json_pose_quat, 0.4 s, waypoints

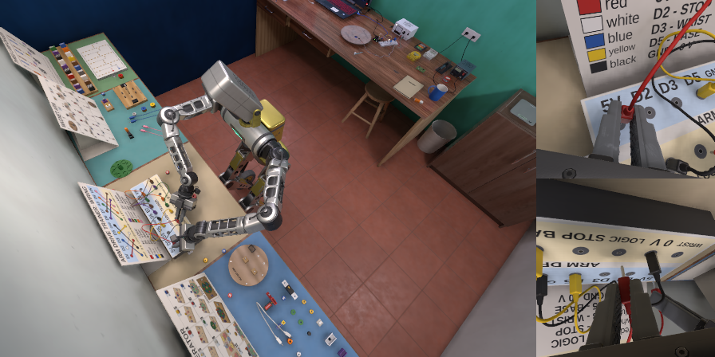R 542 120 94, 63 37 -68, -51 86 0, 11. L 614 208 89, 60 -35 -72, -50 -86 0, 11. Base. Camera 515 620 1245, -34 -32 -88, -78 62 8
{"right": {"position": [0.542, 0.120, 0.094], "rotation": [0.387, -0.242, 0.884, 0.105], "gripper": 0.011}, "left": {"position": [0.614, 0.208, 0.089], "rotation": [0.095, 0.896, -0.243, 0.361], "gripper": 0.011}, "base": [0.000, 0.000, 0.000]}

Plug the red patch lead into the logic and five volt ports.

{"right": {"position": [0.542, 0.120, 0.091], "rotation": [0.388, -0.238, 0.884, 0.106], "gripper": 0.000}, "left": {"rotation": [0.095, 0.895, -0.243, 0.361], "gripper": 0.000}}
